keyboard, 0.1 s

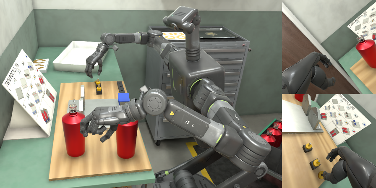R -239 680 1529, 0 100 -1, -74 0 -67, 40, tips 14 19 124, 24 75 125, 6 74 125, -10 40 66, -21 39 59. L -118 523 718, -42 91 -1, 91 42 2, 40, tips 15 -19 124, 24 -75 126, 7 -74 125, -10 -40 66, -21 -39 59. Base. Camera 762, 2 46 89, 100 -5 0

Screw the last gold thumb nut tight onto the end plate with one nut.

R> f8 w5 e1 j1
